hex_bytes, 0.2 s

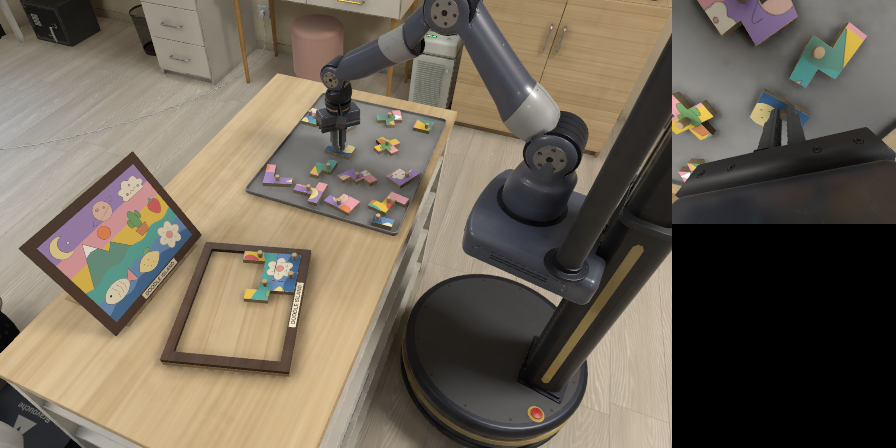R 5 813 1078, 1 100 0, -92 0 -38, 11. Base. Camera 1645, 0 72 69, 100 0 0

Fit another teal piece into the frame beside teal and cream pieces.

8118077508068047F1FF1800800800
